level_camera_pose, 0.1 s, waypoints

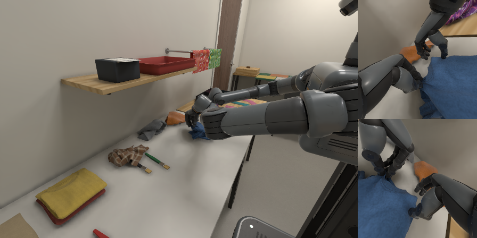R 139 492 1006, -4 100 -7, -96 -2 27, 48, tips 17 15 123, 26 78 124, 6 79 125, -15 79 121. L 100 472 905, 5 100 7, 51 3 -86, 0, tips 16 -36 124, 24 -50 125, 6 -51 127, -13 -47 121. Base. Camera 1317, 1 43 90, 100 -2 0
R535623502496600493404498527048t500500500i500500500m500500500r500500500 L525618476505600507551503414000t500500500i500500500m500500500r500500500 B500500500

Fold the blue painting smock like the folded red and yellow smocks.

R533622503496600493404498527049i500501500m500501500 L525618476505600507551504414001t507456475i498524487m500516491r500499500 B499500500
